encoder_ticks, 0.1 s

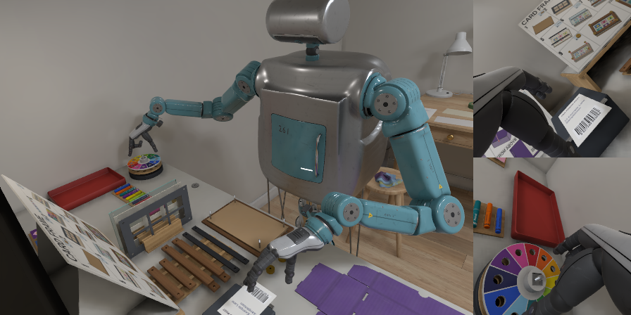R joints -18 49 49 88 51 -67 1, 318 -692 923, 0 0 -100, 84 -54 0, 70, tips 16 -12 123, 16 101 125, 7 44 74. L joints 7 32 -17 125 11 -51 23, 496 198 948, 46 -12 -88, -85 23 -48, 96, tips 15 12 123, 21 -106 124, 4 -106 125. Torso joints 344. Base. Camera 849 511 1496, -60 -66 -46, -71 70 -8
1846,2605,2602,3052,2623,1291,2056,70,16,-12,123,16,101,125,7,44,74,2133,2413,1852,3474,2178,1472,2306,96,15,12,123,21,-106,124,4,-106,125,344,0,0,2048

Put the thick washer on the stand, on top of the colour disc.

1806,2591,2643,3124,2668,1254,2015,54,15,2,125,15,93,125,7,44,74,2132,2413,1852,3474,2179,1473,2306,96,15,12,123,21,-106,124,4,-106,125,344,0,0,2048
